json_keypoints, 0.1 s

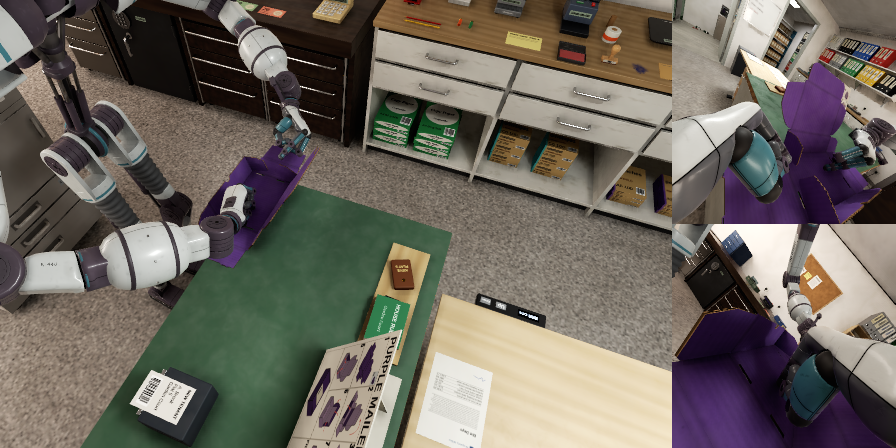R 521 -29 858, 16 54 -82, -40 80 45, 0, tips 30 54 100, 26 60 154, 9 54 93. L 530 171 898, -15 -88 -45, -99 17 1, 0, tips 30 -54 100, 26 -60 154, 8 -55 93. Base. Camera 1019 -703 1879, -19 56 -81, 93 36 3
{"right": {"points": [501.9, -94.5, 957.4, 524.8, -37.3, 853.9, 516.9, -21.3, 863.0], "thumb": [29.7, 54.3, 99.9], "index": [25.7, 60.3, 153.8], "middle": [8.9, 54.5, 93.4]}, "left": {"points": [548.5, 276.7, 951.9, 520.1, 172.7, 898.3, 539.8, 169.4, 898.0], "thumb": [29.8, -54.1, 99.9], "index": [25.8, -59.6, 153.6], "middle": [8.4, -54.6, 93.5]}, "base": [0.0, 0.0, 0.000]}

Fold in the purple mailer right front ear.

{"right": {"points": [501.0, -95.2, 952.0, 524.5, -38.0, 848.7, 516.6, -22.0, 857.8], "thumb": [29.9, 54.0, 99.7], "index": [25.8, 59.1, 153.6], "middle": [8.1, 54.7, 94.2]}, "left": {"points": [547.6, 276.0, 950.7, 519.7, 171.8, 897.2, 539.4, 168.5, 897.1], "thumb": [29.8, -54.5, 99.5], "index": [25.5, -60.3, 153.8], "middle": [8.4, -54.6, 93.4]}, "base": [-0.1, 0.1, 0.000]}
